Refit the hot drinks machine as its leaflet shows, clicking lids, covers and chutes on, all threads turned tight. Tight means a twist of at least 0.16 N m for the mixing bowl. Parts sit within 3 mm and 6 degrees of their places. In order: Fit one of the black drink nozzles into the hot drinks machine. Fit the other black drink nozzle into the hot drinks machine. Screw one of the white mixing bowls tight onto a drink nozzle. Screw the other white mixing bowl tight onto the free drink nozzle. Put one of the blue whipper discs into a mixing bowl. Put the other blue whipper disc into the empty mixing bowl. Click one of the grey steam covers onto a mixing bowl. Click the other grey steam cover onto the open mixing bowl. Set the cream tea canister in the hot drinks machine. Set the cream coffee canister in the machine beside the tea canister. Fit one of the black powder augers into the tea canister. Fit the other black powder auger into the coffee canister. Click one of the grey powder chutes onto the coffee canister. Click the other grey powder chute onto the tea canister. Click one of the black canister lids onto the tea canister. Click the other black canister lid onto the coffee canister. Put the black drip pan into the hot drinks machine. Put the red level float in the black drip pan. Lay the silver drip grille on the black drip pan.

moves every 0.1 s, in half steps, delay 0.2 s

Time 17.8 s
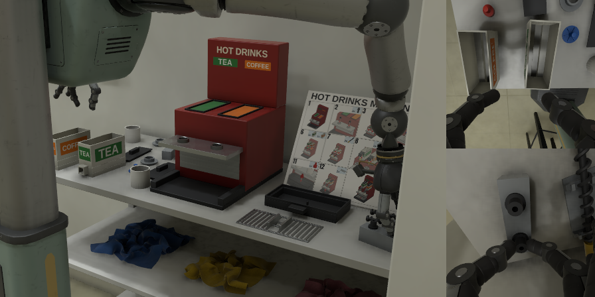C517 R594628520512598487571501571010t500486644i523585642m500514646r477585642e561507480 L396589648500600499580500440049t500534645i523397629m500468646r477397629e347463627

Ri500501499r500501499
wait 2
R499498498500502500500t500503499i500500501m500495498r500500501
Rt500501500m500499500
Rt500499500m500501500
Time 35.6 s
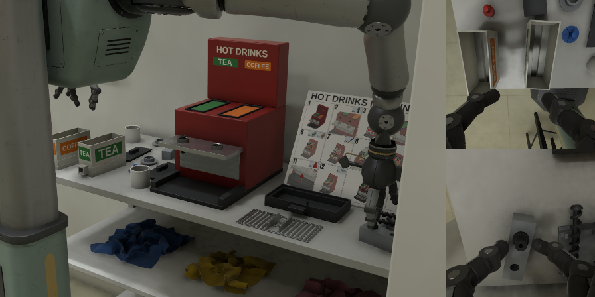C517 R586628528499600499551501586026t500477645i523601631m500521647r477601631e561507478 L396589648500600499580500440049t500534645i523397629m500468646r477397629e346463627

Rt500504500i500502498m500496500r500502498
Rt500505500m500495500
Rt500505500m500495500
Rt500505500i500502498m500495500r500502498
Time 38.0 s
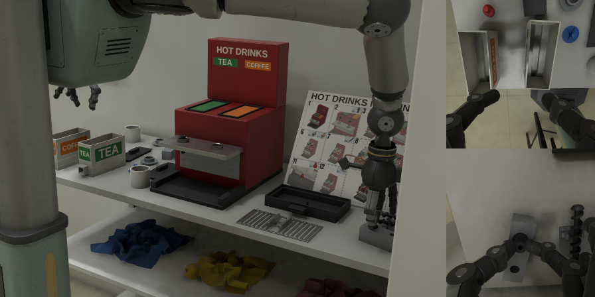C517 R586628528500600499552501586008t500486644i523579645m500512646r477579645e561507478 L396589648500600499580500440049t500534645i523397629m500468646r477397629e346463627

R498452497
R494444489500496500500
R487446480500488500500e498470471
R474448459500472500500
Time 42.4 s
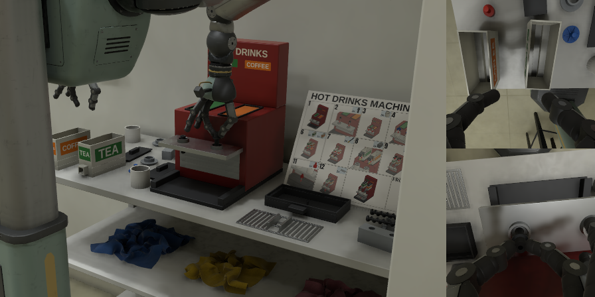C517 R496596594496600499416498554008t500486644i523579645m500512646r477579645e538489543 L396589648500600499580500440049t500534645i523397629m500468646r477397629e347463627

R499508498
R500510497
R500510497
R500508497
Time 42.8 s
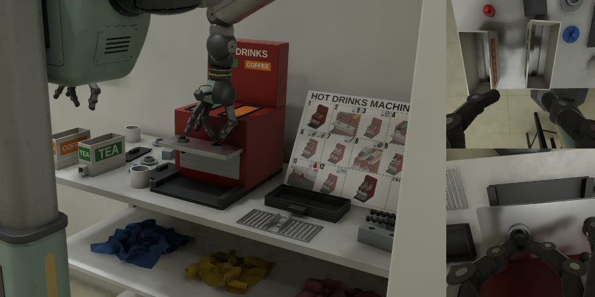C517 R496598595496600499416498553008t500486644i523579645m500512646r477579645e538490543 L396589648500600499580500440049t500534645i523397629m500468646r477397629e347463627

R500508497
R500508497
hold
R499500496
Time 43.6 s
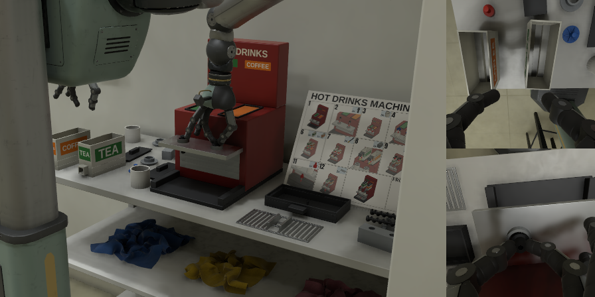C517 R496601595497600499416498553008t500486644i523579645m500512646r477579645e538492543 L396589648500600499580500440049t500534645i523397629m500468646r477397629e347463627

hold
hold
Rt500508497m500487495
R499500496500502500500t500501499m500498499
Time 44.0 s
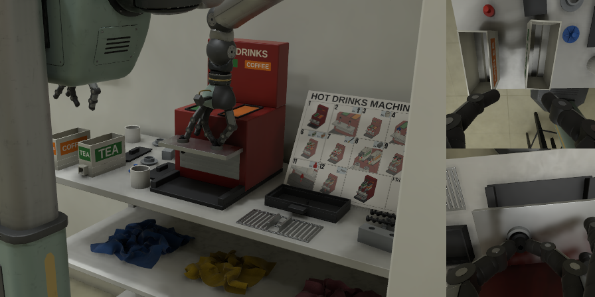C517 R496601595496600499416498553008t500486644i523579645m500512646r477579645e538492543 L396589648500600499580500440049t500534645i523397629m500468646r477397629e347463627

Rt500499500m500501500
hold
Rt500499500m500500499
Rt500498500m500500499
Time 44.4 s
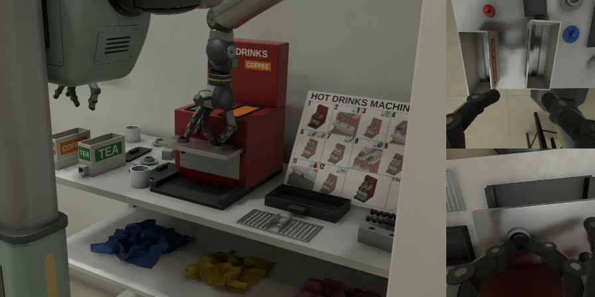C517 R496601594497600499416498554011t500485644i523579645m500514646r477579645e538492544 L396589648500600499580500440049t500534645i523397629m500468646r477397629e347463627

Rt500495500m500503499
Rt500492500i500511494m500506500r500511494
Rt500491501i500514492r500514492
Rt500494501i500514492m500504501r500514492
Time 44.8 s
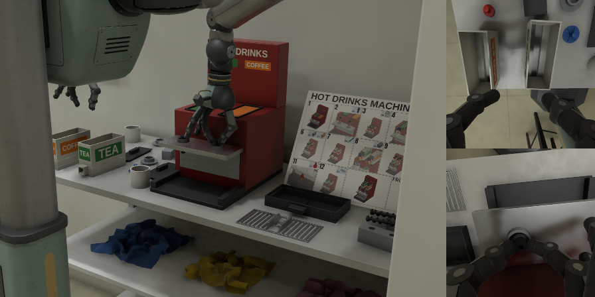C517 R496601594497600499416498554015t500483644i523579645m500516646r477579645e538492544 L396589648500600499580500440049t500534645i523397629m500468646r477397629e347463627

Rt500498501i500511492r500511492
Rt500501500i500509493r500509493
Ri500507494r500507494
Rt500501500i500506495r500506495
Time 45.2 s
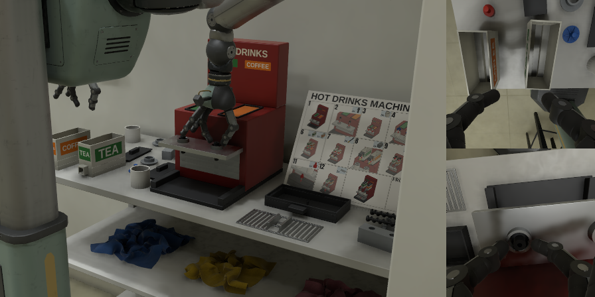C517 R496601594497600499416498554026t500477645i523594637m500520646r477594637e538492544 L396589648500600499580500440049t500534645i523397629m500468646r477397629e347463627

hold
hold
R502498496i500501499r500501499
hold
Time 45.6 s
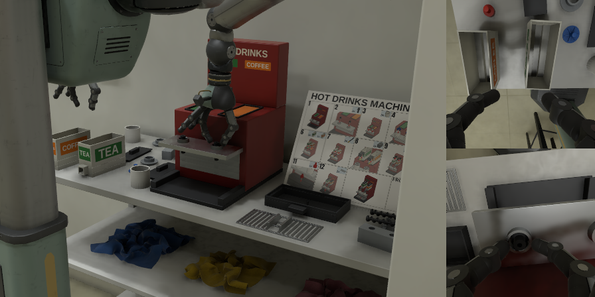C517 R496601594496600499416498554025t500478645i523602630m500521646r477602630e538492543 L396589648500600499580500440049t500534645i523397629m500468646r477397629e347463627

R502498496
hold
hold
hold
L496492501492488493500
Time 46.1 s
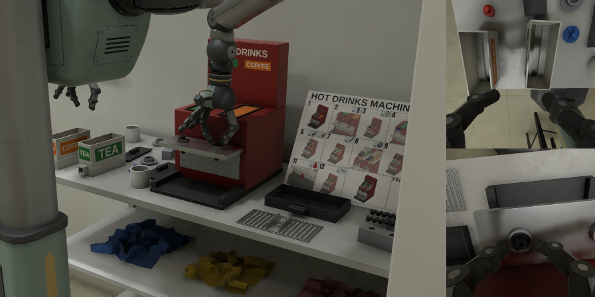C517 R497601594496600499416498554025t500478645i523602629m500521646r477602629e538492543 L396589648500600499580500440049t500534645i523397629m500468646r477397629e347463627

L492484503482474486500
L489478508474462479500
L487474512471452474500
L485470516471444472500
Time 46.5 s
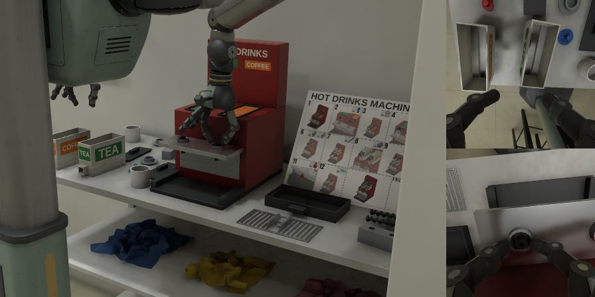C517 R497601594496600499416498554025t500478645i523602629m500521646r477602629e538492543 L395587649507599491587489452049t500534645i523397629m500468646r477397629e342465626

L484470519471442472500
L488478521474444475500
L491484522476444478500e447562470
L495490526476440481500e460552473
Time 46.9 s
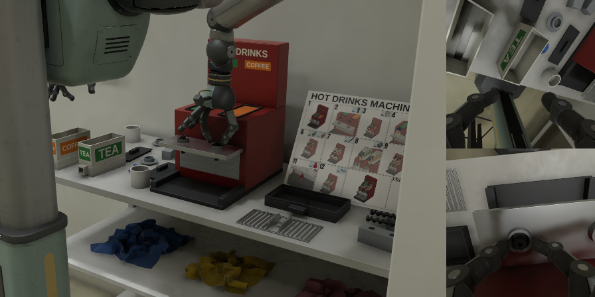C517 R496601594497600499416498554025t500478645i523602629m500521646r477602629e538492543 L392581653535591479593463496049t500534645i523397629m500468646r477397629e324476618

L500496533474438479500e470536477
L503504538473438480500
L509510541471438482500
L514516545468440484500
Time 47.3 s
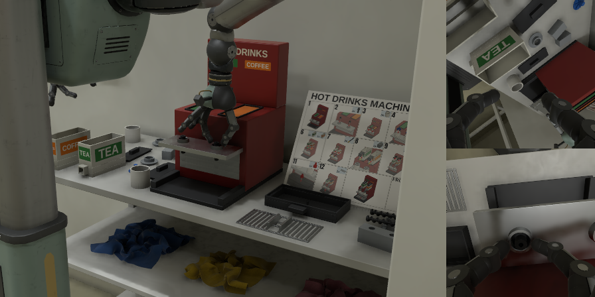C517 R497601594496600499416498554025t500478645i523602629m500521646r477602629e538492543 L392580661558580484577453544049t500534645i523397629m500467646r477397629e315487612

L519516548468442484500
L523520550466444485500
L525520554465448487500
L525522556462450489500
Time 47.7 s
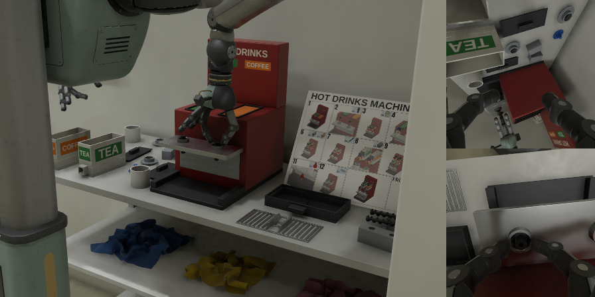C517 R497601594496600499416498554025t500478645i523602629m500521646r477602629e538492543 L397584674573568496538464585049t500534645i523397629m500467646r477397629e314498612

L525522559462452489500
L525526559460454490500
L525528559460458493500
L526528561462458499500
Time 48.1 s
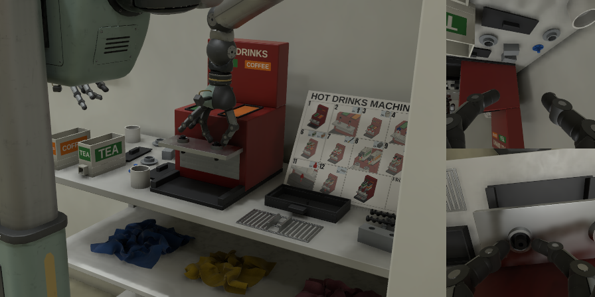C517 R496601594497600499416498554025t500478645i523602629m500521646r477602629e538492543 L402590687579561505501491600049t500534645i523397629m500467646r477397629e320518615

L527530562464458502500
L530532563467458510500
L533538568472454519500
L537540572479448528500
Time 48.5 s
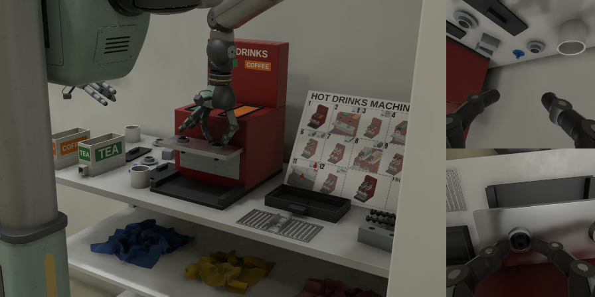C517 R497601594497600499416498554025t500478645i523602629m500521646r477602629e538492543 L408597702575565511470519593049t500534645i523397629m500467646r477397629e335529623

L539542571486444538500
L537538559495444539500
L532530546506446538500
L522518529510458530500
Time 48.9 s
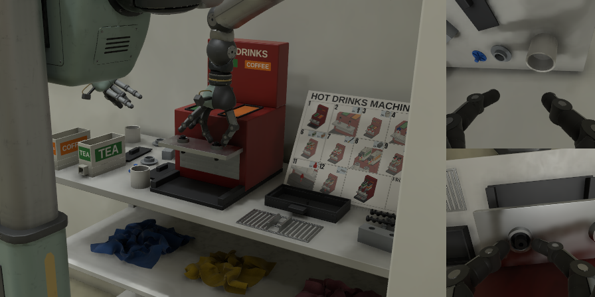C517 R497601594497600499416498554025t500478645i523602629m500521646r477602629e538492543 L415606716554581525436519574049t500534645i523397629m500467646r477397629e349531629

L514508512510472520500
L505504504508484511500
L502500499
L500498497501498502500
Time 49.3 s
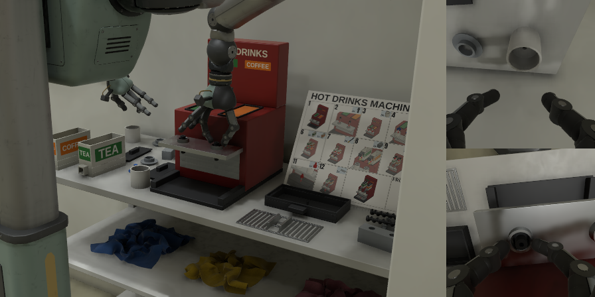C517 R497601594496600499416498554025t500478645i523602629m500521646r477602629e538492543 L419611723527587542416501554049t500534645i523397629m500467646r477397629e358534630

L500496497
hold
L499492496
L495476496500504500500
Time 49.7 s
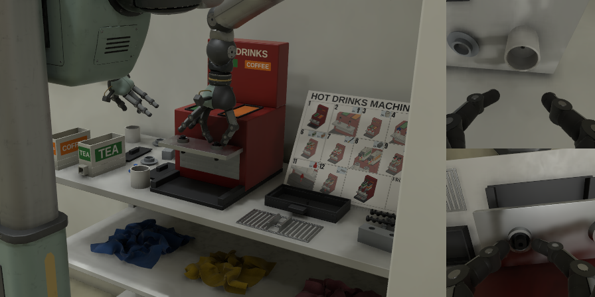C517 R496601594497600499416498554025t500478645i523602629m500521646r477602629e538492543 L419611723526587542415500553049t500534645i523397629m500467646r477397629e358535630

L486450495500508500500e482466509
L474426489500510500500e464446512
L458414477494512502500e454434509
L441414462490510503500e448432504
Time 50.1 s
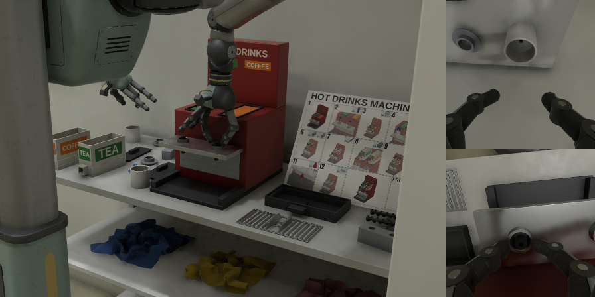C517 R497601594496600499416498554025t500478645i523602629m500521646r477602629e538492543 L417604723528587542417500556049t500534645i523397629m500467646r477397629e356531631

L426424448485506506500e444432495
L420440437483504508500e446438491
L426458438482500506500e452448486
L441474449484498505500e469464488
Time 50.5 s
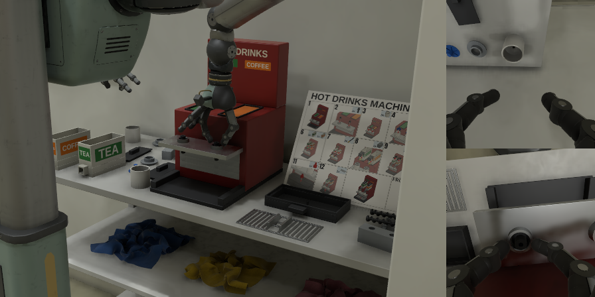C517 R496601594496600499416498554025t500478645i523602629m500521646r477602629e538492543 L403587714527590533421502561049t500534645i523397629m500467646r477397629e342517631

L465484467488498504500
L486492485
hold
hold
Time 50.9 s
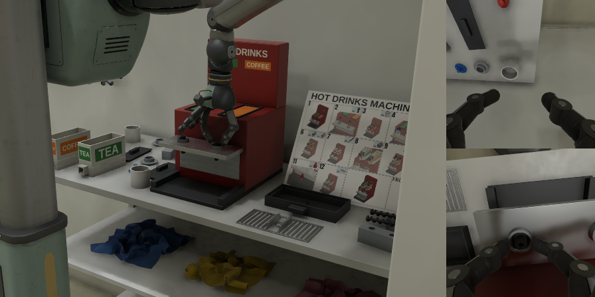C517 R497601594497600499416498554025t500478645i523602629m500521646r477602629e538492543 L392582705524594524420505560049t500534645i523397629m500467646r477397629e333508627

hold
hold
L505500496
L513508500
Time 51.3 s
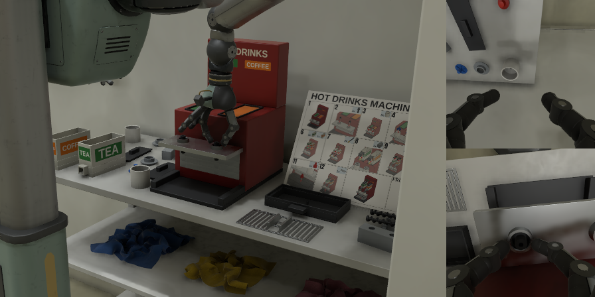C517 R497601594496600499416498554025t500478645i523602629m500521646r477602629e538492543 L392582705524594524420505560049t500534645i523397629m500467646r477397629e333508627

L524520505500498497500e520504510
L535530506502496496500e524498515
L543534510503494498500e529500516
L548538514505494496500e537506519
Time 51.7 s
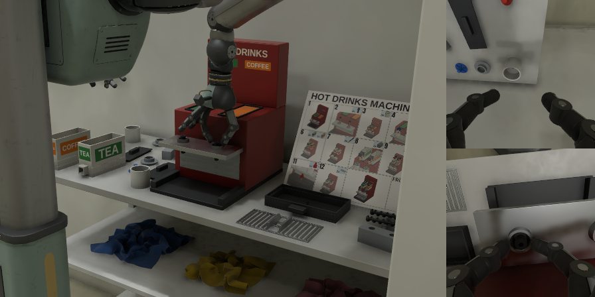C517 R497601594497600499416498554025t500478645i523602629m500521646r477602629e538492543 L397587706525594524419506558049t500534645i523397629m500467646r477397629e336508629

L550538517505494496500e547502522
L550538520508494497500e546498521
L548534524510494497500e550496523
L542528526510496497500e547494519
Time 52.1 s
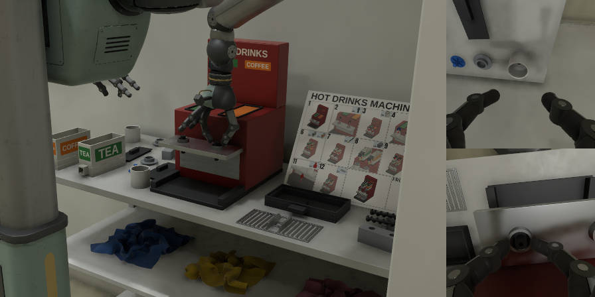C517 R497600594496600499416498554025t500478645i523602629m500521646r477602629e538492543 L407595710526593528417507555049t500534645i523397629m500467646r477397629e342508632

L536516528512498499500e545490516
L528510527512498499500e542490516
L523502528512498499500e541488514
L517500522510498500500e534488509
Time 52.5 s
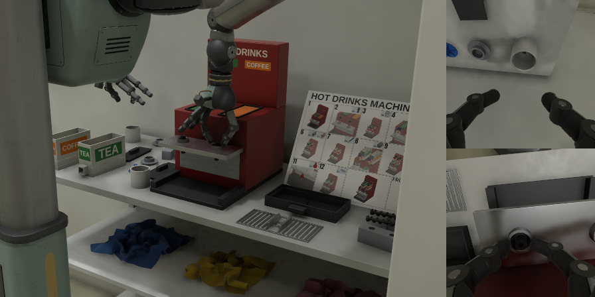C517 R497601594497600499416498554025t500478645i523602629m500521646r477602629e538492543 L415601717526590536415503553049t500534645i523397629m500467646r477397629e351507636

L512498516509500498500e526490508
L507496510507500500500
L502496503503500500500
hold
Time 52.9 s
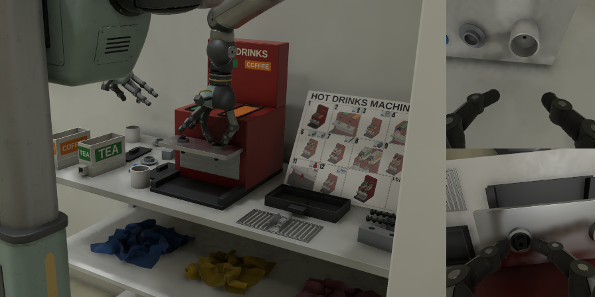C517 R497601594496600499416498554025t500478645i523602629m500521646r477602629e538492543 L419601723526587542415500553049t500534645i523397629m500467646r477397629e357503638

hold
R499494496 L501500494500498500500
R496476485 L499518488500490500500t500504500m500496500
R498458474 L497540482500482500500t500507500m500492500
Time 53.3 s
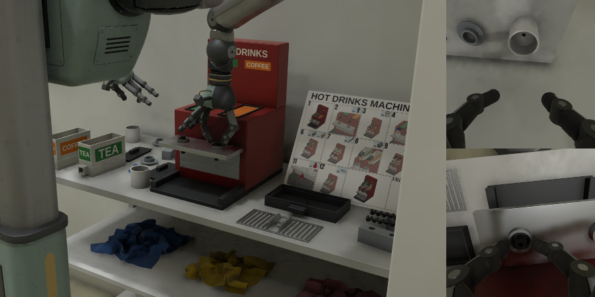C517 R496601594497600499416498554025t500478645i523602629m500521646r477602629e538492543 L419601723526587542415500553049t500534645i523397629m500467646r477397629e358503639

R525474451 L496558475500476500500t500509500m500491500
R560502427 L497562472501472502500
R586516418e558500414 L498556474501476502500
R597518419e553498407 L501538482500484500500
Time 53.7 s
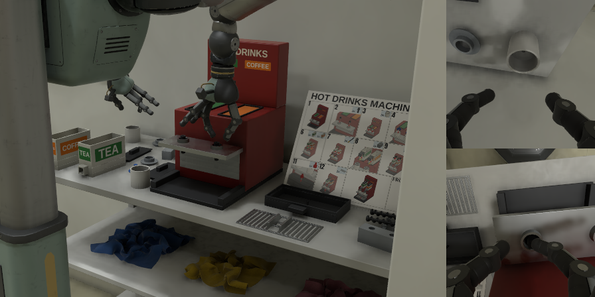C517 R500596587497600499416498554025t500478645i523603629m500521646r477603629e542489538 L418611720520587545408500540062t500540645i523397629m500460646r477397629e359508639

R599518425e546502408 L498518491500490500500
R601518431e539508408
R608518441e531504414 L498498497
R613518454e519504433
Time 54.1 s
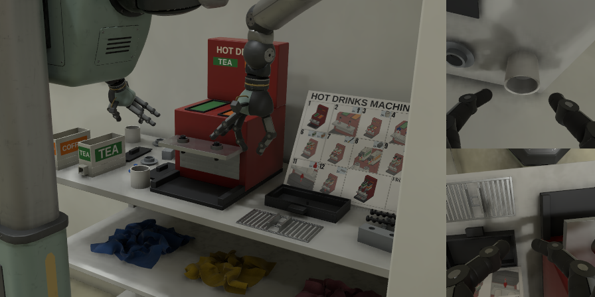C517 R524600568496600499416497554025t500478645i523603629m500521646r477603629e556490513 L418619717514587548404499529067t500543645i523397629m500458646r477397629e362513638

R617516472502500499500e511504452
R615516486e507508470
R597510492e503506488
R568508497e502510499
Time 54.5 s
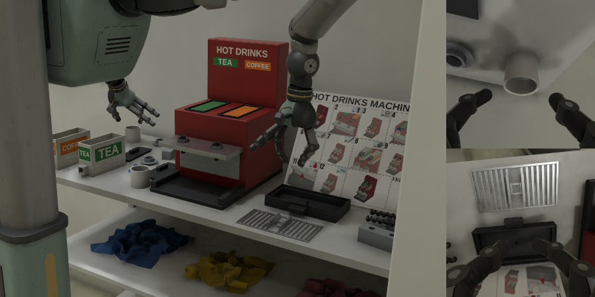C517 R546604562496600499416497554025t500478645i523603629m500521646r477603629e559490502 L417619717514587548404499529067t500543645i523397629m500458646r477397629e362513638

R536504498e499512506
Re499506506
hold
hold
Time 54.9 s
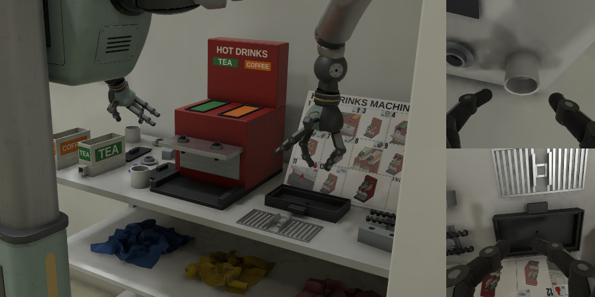C517 R559606561496600499416497554025t500478645i523603629m500521646r477603629e560492499 L418619717514587548404499529067t500543645i523397629m500458646r477397629e362513638

hold
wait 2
R497500500
hold
R499498498
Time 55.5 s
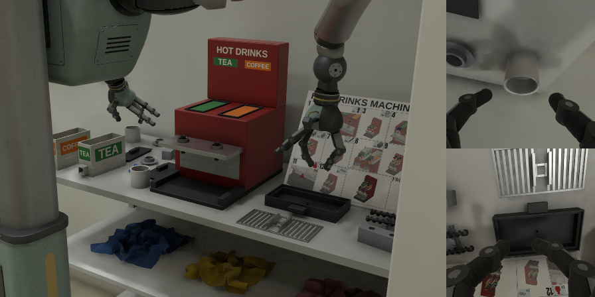C517 R559606561497600499416498554025t500478645i523603629m500521646r477603629e560492499 L418619717514587548404499529067t500543645i523397629m500458646r477397629e362513638

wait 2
L502510506
L505524514
L505530516
L505528516t500498500m500502500
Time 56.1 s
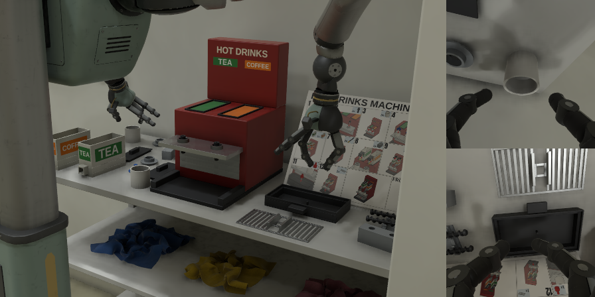C517 R559606561497600499416497554025t500478645i523603629m500521646r477603629e560492499 L418620718514587548404499529067t500543645i523397629m500458646r477397629e363513639

L504526515502500499500t500495500m500505500
L504522512t500491500m500509500
L503512508t500489500m500511500
Lt500496500i500501501m500506500r500501501
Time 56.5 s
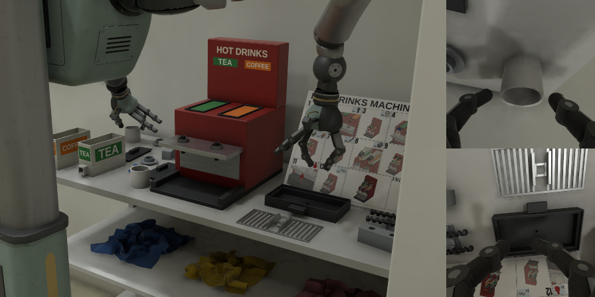C517 R559606561497600499416497554025t500478645i523603629m500521646r477603629e560492499 L419627722514587548404500529063t500541645i523397629m500461646r477397629e372520638

Lt500491498i500505504m500514497r500505504
Lt500486497i500506505m500522495r500506505
Lt500485497i500506505m500523494r500506505
Lt500484497i500506505m500524494r500506505
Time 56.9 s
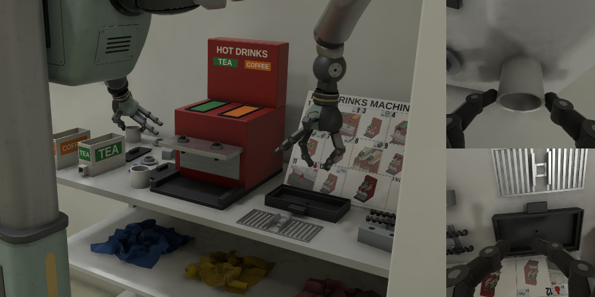C517 R559606561497600499416497554025t500478645i523603629m500521646r477603629e560492499 L420629723514587548404500529052t500536645i523398630m500467646r477398630e373521638

Lt500483496i500506505r500506505
Li500507505r500507505
Li500507505r500507505
hold
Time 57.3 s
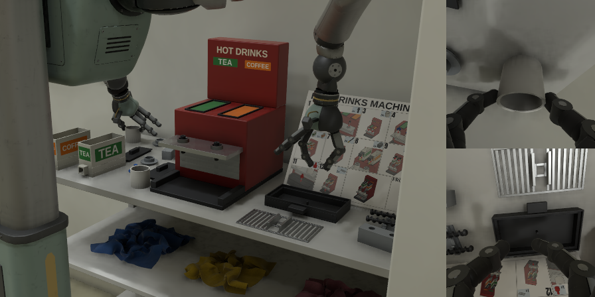C517 R559606561497600499416497554025t500478645i523603629m500521646r477603629e560492499 L419629723514587548404500529049t500535645i523406636m500468646r477406636e373521638

L498482494i500504503r500504503
L498454491
L500432470500502500500i500501500r500501500e458450507
L500422437500504500500i500499499r500499499e433440501
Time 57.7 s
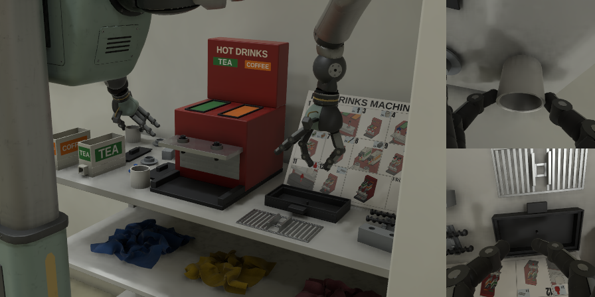C517 R559606561496600499416497554025t500478645i523603629m500521646r477603629e560492499 L419626722514587548404500529049t500534645i523412641m500468646r477412641e369518639

L500422410500506500500e421446492
L498420398500506500500e424454485
L499420393498508501500e428460481
L500420394497508500500e442464479
